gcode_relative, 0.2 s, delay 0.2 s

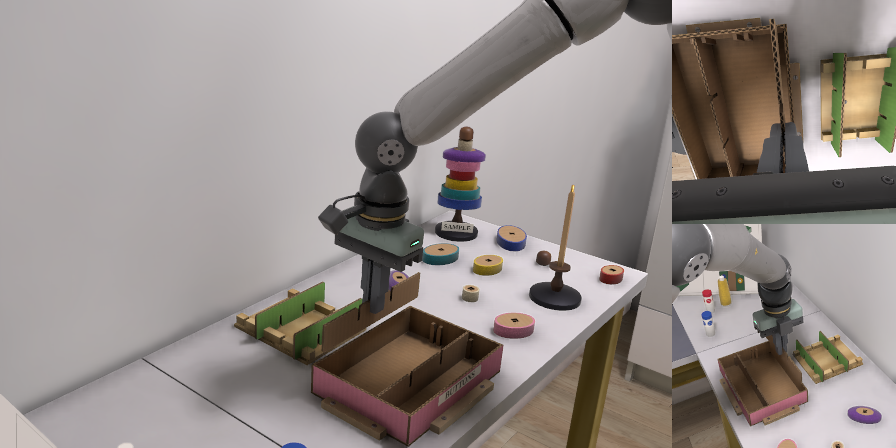R 562 230 100, 2 0 -100, 100 0 2, 3. Camera 16 963 599, 59 -70 -39, -76 -65 3

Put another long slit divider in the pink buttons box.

G91 G1 X-6.8 Y-0.1 Z-4.8 A0.4 B0.6 C-0.1 S0.0
